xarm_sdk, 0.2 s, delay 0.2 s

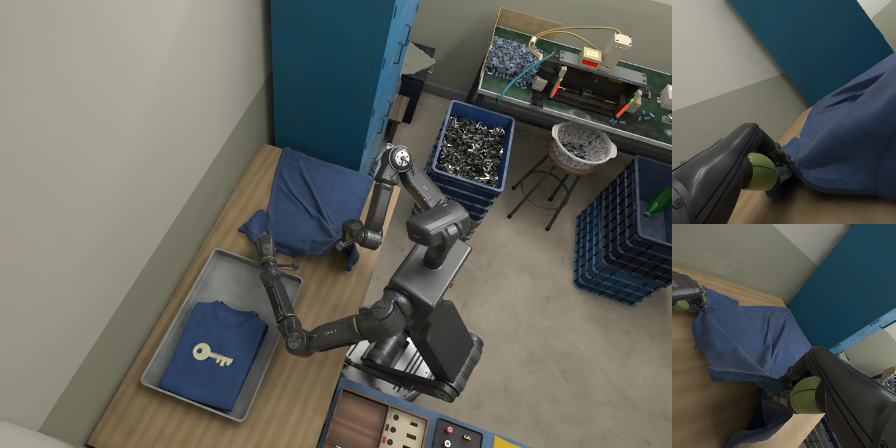R 348 -21 973, 8 -5 -100, 84 -54 9, 0, tips 15 41 125, 22 53 126, 3 47 125, -12 47 121, -28 49 109. L 633 115 831, 46 -41 -79, -58 53 -62, 0, tips 12 -43 124, 22 -49 125, 3 -52 126, -12 -47 122, -28 -48 109. Base. Camera -26 813 2490, 25 -48 -84, -81 -58 9
right.set_servo_cartesian([348.2, -21.0, 973.4, 174.8, 0.0, 57.4])
right.set_gripper_position(0)
right.move_thumb(15.2, 41.3, 125.3)
right.move_index(21.7, 52.8, 126.4)
right.move_middle(3.1, 47.3, 125.5)
right.move_ring(-12.2, 47.1, 121.1)
right.move_little(-27.7, 48.6, 109.3)
left.set_servo_cartesian([633.2, 115.5, 831.0, -141.8, 0.1, -132.1])
left.set_gripper_position(0)
left.move_thumb(12.0, -42.9, 124.4)
left.move_index(22.0, -49.0, 125.3)
left.move_middle(2.9, -52.4, 125.9)
left.move_ring(-12.3, -46.5, 121.9)
left.move_little(-27.8, -48.4, 108.9)
base.move(0.0, 0.0, 0.0)

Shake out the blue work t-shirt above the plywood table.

right.set_servo_cartesian([373.9, -5.0, 932.0, 174.8, -0.1, 57.4])
right.move_thumb(20.0, 76.9, 106.1)
right.move_index(18.2, 29.3, 115.9)
right.move_middle(4.7, 38.4, 120.5)
left.set_servo_cartesian([656.2, 128.9, 828.3, -141.8, 0.3, -132.1])
left.move_thumb(19.5, -77.1, 106.6)
left.move_index(18.4, -29.2, 115.9)
left.move_middle(4.7, -40.8, 119.9)
base.move(0.1, -0.1, 0.0)
